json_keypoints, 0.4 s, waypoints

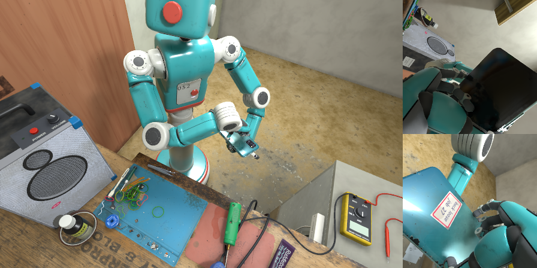R 310 81 106, 4 -2 -100, -18 98 -2, 38, tips 10 -2 75, 10 64 76, 4 29 49, -7 26 44, -14 26 40. L 328 84 97, 7 -1 100, -14 99 2, 48, tips 10 10 79, 14 -72 81, 4 -25 69, -7 -25 69, -18 -61 71. Camera 601 -220 651, -50 29 -81, 41 91 7
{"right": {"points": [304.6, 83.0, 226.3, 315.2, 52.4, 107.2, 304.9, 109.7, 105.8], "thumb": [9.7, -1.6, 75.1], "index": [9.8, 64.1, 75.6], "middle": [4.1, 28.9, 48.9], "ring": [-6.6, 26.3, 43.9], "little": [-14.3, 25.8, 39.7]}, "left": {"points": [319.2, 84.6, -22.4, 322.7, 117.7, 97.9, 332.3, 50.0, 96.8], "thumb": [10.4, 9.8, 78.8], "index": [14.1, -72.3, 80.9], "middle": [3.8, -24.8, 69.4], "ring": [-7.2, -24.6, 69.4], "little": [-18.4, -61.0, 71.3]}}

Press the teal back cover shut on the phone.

{"right": {"points": [305.1, 82.9, 221.0, 315.7, 52.0, 101.9, 305.2, 109.9, 100.4], "thumb": [10.4, -1.9, 74.7], "index": [9.9, 63.6, 76.4], "middle": [4.3, 28.9, 49.6], "ring": [-6.7, 25.7, 43.4], "little": [-14.0, 25.8, 40.0]}, "left": {"points": [319.2, 84.4, -20.8, 324.0, 110.4, 99.3, 331.5, 57.3, 98.5], "thumb": [10.0, 7.5, 79.3], "index": [13.9, -68.3, 82.4], "middle": [3.8, -25.2, 69.0], "ring": [-7.0, -27.7, 72.4], "little": [-21.0, -62.6, 71.0]}}
